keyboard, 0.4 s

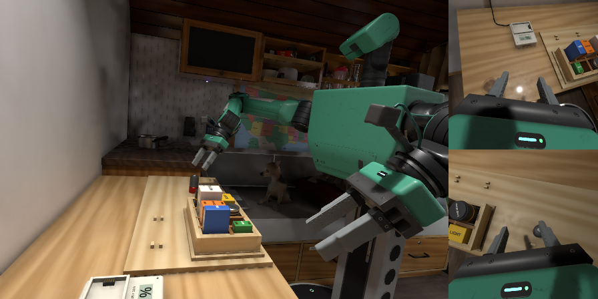R -71 199 879, -45 82 -35, -61 1 79, 63. L 146 148 299, -69 71 12, 17 0 98, 60. Camera 1096, 1 15 99, 100 -10 0

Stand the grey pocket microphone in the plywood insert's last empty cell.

R> a14 f20 w33 q2
